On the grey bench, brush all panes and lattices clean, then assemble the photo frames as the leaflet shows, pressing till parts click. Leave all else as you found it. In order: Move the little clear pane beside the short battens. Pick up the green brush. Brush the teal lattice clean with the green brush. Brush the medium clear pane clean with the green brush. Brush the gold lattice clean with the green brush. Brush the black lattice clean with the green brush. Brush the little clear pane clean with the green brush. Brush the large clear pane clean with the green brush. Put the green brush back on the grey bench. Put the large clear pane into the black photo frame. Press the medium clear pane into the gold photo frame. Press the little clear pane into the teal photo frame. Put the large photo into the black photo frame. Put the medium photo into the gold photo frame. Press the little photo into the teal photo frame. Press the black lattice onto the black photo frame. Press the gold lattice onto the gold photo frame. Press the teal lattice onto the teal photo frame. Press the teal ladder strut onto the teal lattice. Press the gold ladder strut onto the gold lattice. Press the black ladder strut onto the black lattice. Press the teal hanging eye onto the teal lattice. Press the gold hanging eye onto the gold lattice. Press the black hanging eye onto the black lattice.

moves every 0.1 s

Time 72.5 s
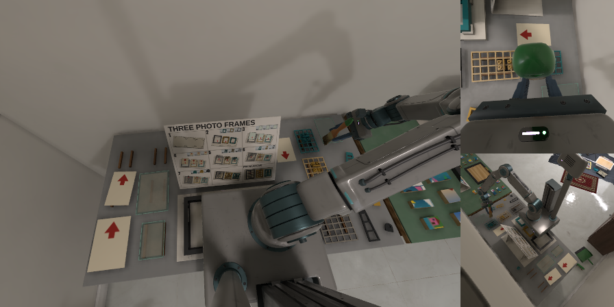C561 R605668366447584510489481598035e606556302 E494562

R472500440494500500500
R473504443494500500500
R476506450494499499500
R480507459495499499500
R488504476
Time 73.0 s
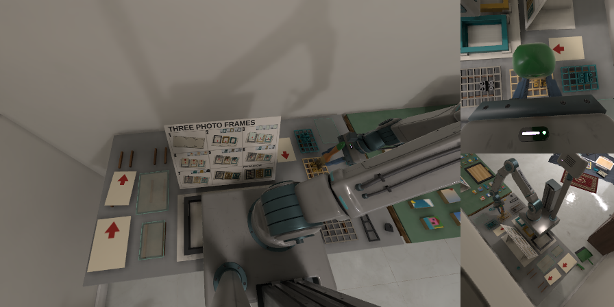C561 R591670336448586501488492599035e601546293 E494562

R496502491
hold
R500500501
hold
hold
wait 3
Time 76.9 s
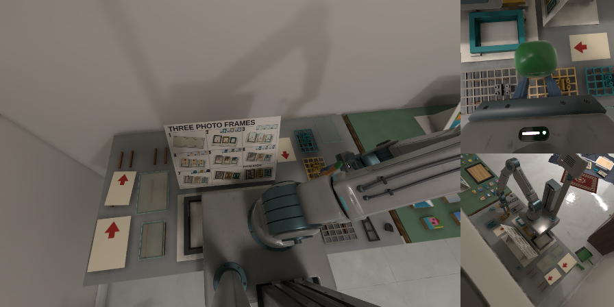C561 R590678323448585500489494599035e604549289 E494562

R495506541
R495502548
R494502550
R494501550
R495498547
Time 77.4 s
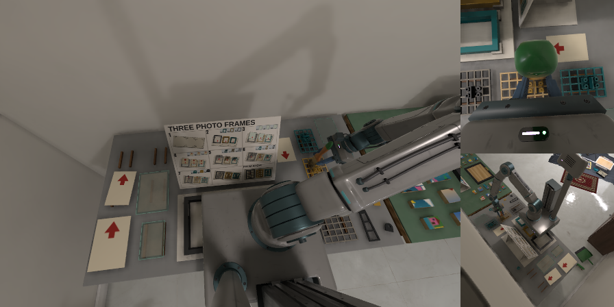C561 R587679345448585498488495599035e604554303 E494562

R496495536
R500493500
R503494465
R506496444
R506499441
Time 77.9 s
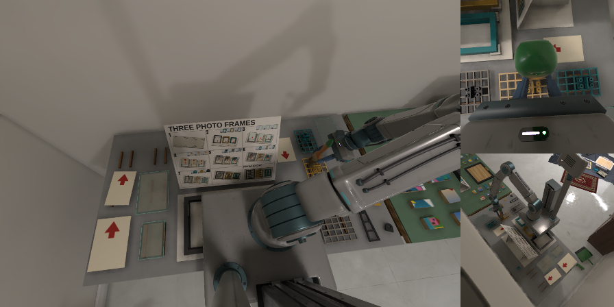C561 R588677341448585499489494599035e603551299 E494562

R507502443e500490469
R505504449
R502505480
R498507516
R496506541
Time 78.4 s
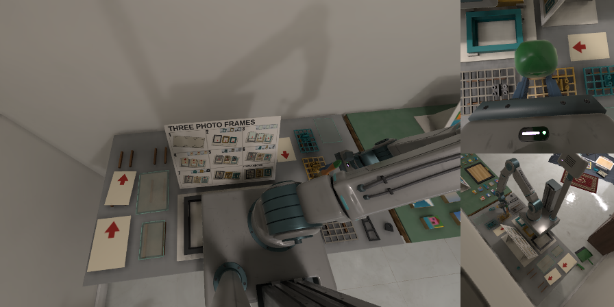C561 R590679326448585499489494599035e605550291 E494562

R494502548
R494502550
R494501550
R495498547
R496495535
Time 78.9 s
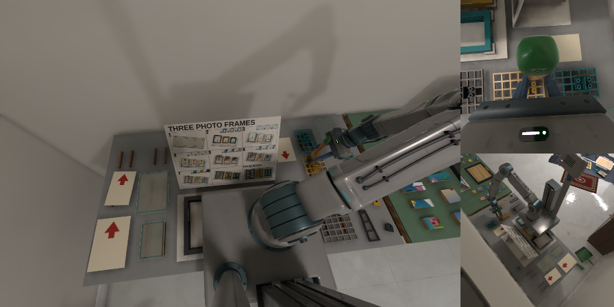C561 R587679350448585498488495599035e604555305 E494562

R500493500
R504494465
R506496445
R506499441
R506501443e500490469
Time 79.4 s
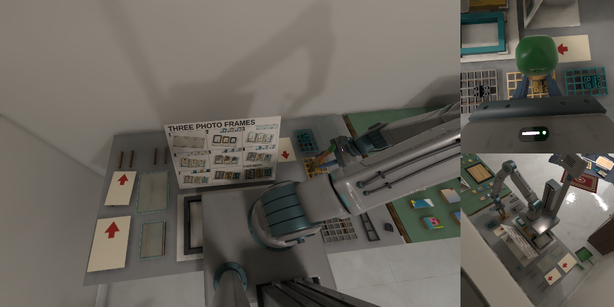C561 R589677335448585500489494599035e604550295 E494562

R505503449e501493474
R502505480e503501492
R498508515e504508512
R496506541e502511527
R495502549e500509530
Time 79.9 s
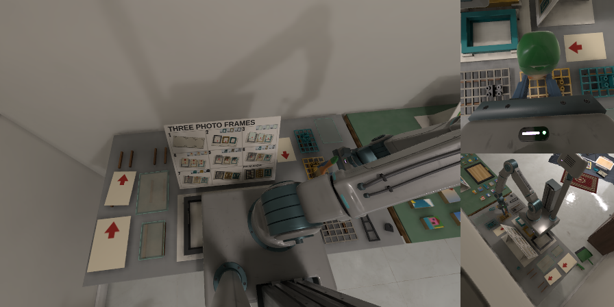C561 R589679330448585498488495599035e605551294 E494562

R494501550e499510530
R494501549e498510529
R494498546e496508525
R496493536e494503518
R499484508
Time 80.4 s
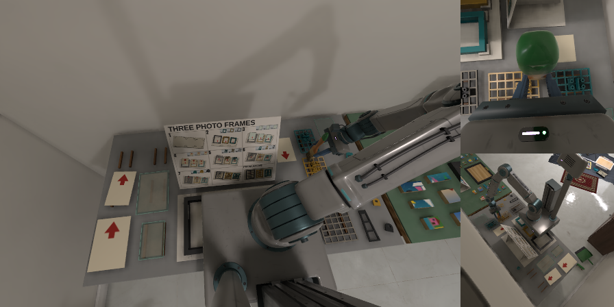C561 R586678353448585499488494599035e603555307 E494562

R502478480
R504482465
R505490463
R505495464
R505496466
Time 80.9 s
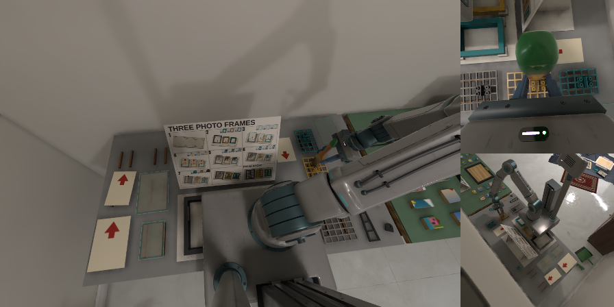C561 R588671339448585499489494599035e600546296 E494562

R503497477
hold
hold
hold
hold
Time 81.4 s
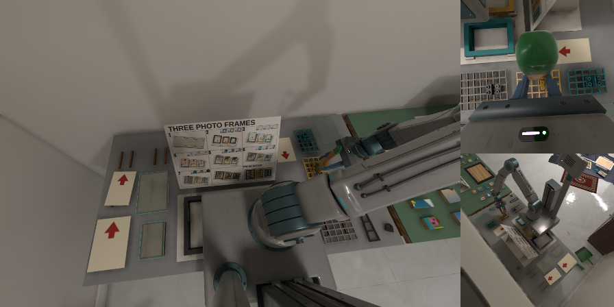C561 R589670333448585499488494599035e600545293 E494562

R512502491501499498500
R525505483501499496500
R531506478501499495500
R528506479501498495500
R518507482501499496500
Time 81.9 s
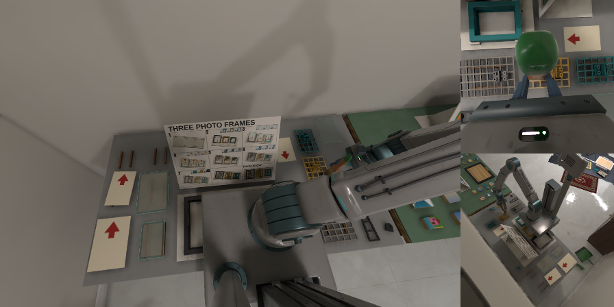C561 R600672326453588500486493599035e601546288 E494562

R508509486
R501511492
R499513500
R498512515
R497509529
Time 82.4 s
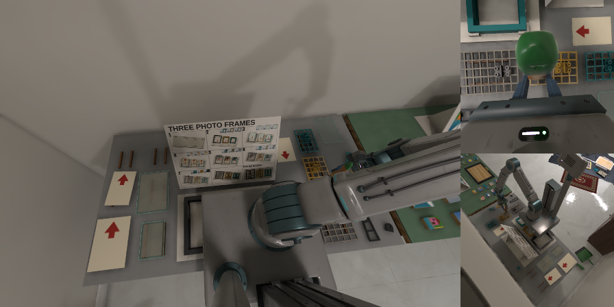C561 R602678324455589500486493599035e604549288 E494562

R496505541
R495502547
R494502550
R494502550
R495499546
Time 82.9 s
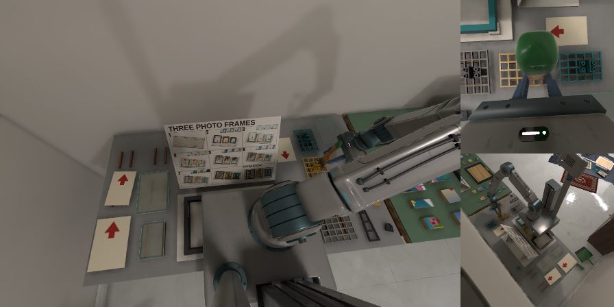C561 R599679347454589499486494599035e605554303 E494562

R496496535
R499494500e496494500
R503493464
R506495444
R507498441
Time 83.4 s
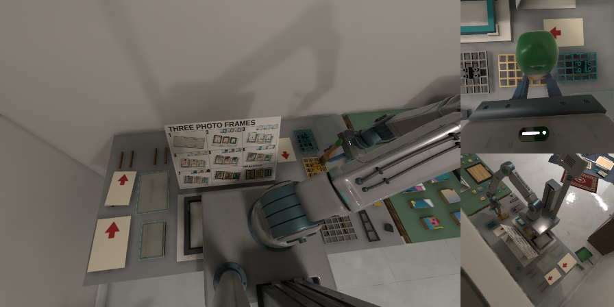C561 R600677343455589500486493599035e604551299 E494562

R507502443
R505504449
R502506480
R498507515
R496505541
